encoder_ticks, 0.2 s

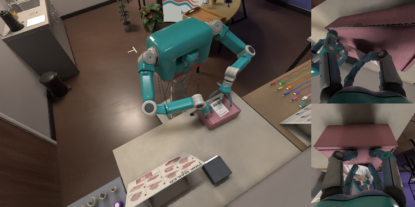R joints 51 38 -57 105 69 -68 -60, 426 -59 98, 7 47 -88, -62 71 33, 39, tips 0 -26 123, 27 0 123, 0 27 123, -26 0 123. L joints 46 39 -54 116 53 -67 13, 424 54 123, 28 -51 -81, -39 71 -58, 0, tips 0 6 111, 76 0 122, 0 -3 110, -75 0 122. Torso joints 472. Base. Camera 765 -564 1035, -53 21 -82, 51 85 -11
2632,2480,1395,3239,2838,1269,1364,39,0,-26,123,27,0,123,0,27,123,-26,0,123,2567,2494,1436,3371,2647,1287,2197,0,0,6,111,76,0,122,0,-3,110,-75,0,122,472,0,0,2048

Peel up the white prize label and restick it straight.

2625,2475,1391,3226,2839,1278,1353,51,0,-37,126,28,0,124,0,27,123,-26,0,123,2573,2500,1437,3357,2676,1300,2159,0,0,-7,99,76,0,122,0,16,88,-75,0,122,471,0,0,2048
